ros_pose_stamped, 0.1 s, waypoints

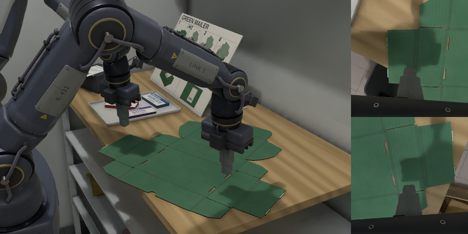R 531 -286 882, 10 5 -99, 37 -93 -1, 0. L 405 45 890, 11 5 -99, 39 -92 -1, 0. Base. Camera 17 -1002 1411, 42 80 -42, 89 -46 0
right_pose: {position: {x: 0.5306, y: -0.2860, z: 0.8820}, orientation: {x: -0.981, y: -0.186, z: -0.053, w: 0.014}}
right_gripper: {position: 0.0000}
left_pose: {position: {x: 0.4052, y: 0.0450, z: 0.8904}, orientation: {x: -0.979, y: -0.197, z: -0.057, w: 0.015}}
left_gripper: {position: 0.0000}
base: {forward: 0.0000, left: 0.0000, turn_left: 0.000}

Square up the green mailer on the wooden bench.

right_pose: {position: {x: 0.5379, y: -0.2832, z: 0.8637}, orientation: {x: -0.977, y: -0.202, z: -0.061, w: 0.016}}
left_pose: {position: {x: 0.4073, y: 0.0191, z: 0.8730}, orientation: {x: -0.976, y: -0.210, z: -0.064, w: 0.013}}
left_gripper: {position: 0.0001}
base: {forward: 0.0000, left: -0.0001, turn_left: 0.000}
